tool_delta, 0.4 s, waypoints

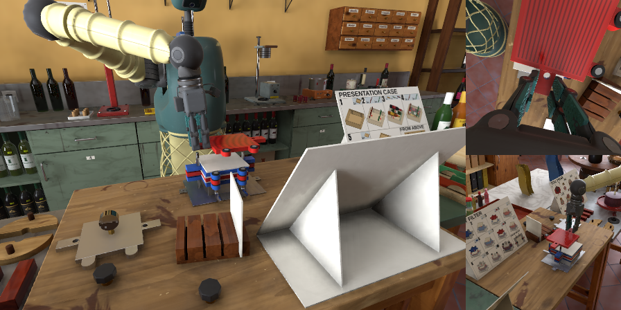R -96 227 694, 9 100 3, 34 0 -94, 28. Base. Camera 388, 0 36 93, 100 0 0

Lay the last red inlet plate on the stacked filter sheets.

R472488505500500500473 B500500500
